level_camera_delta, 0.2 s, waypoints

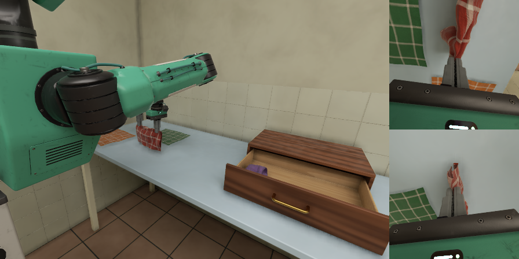R -197 326 971, 0 100 1, -64 0 -77, 2. L -330 326 1089, 1 100 0, -63 1 -78, 2. Base. Camera 462, 1 31 95, 100 -4 0

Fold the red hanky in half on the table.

R552488502500492500498 L546487493500493500498 B500500500
